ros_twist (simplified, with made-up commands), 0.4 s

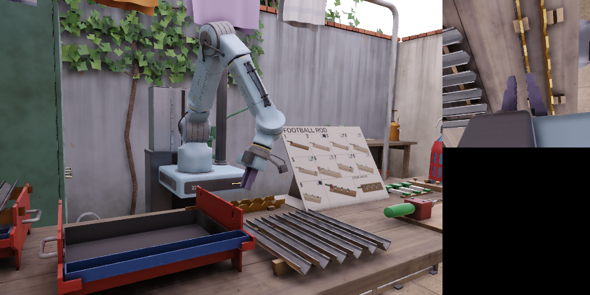R 479 -5 94, 0 -38 -93, -100 -1 0, 15. Camera 1198 -473 295, -88 46 -10, 46 89 2

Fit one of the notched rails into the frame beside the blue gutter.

twist: {linear: {x: -0.035, y: 0.036, z: -0.082}, angular: {x: 0.00, y: 0.00, z: 0.00}}
gripper: {position: 0.015}
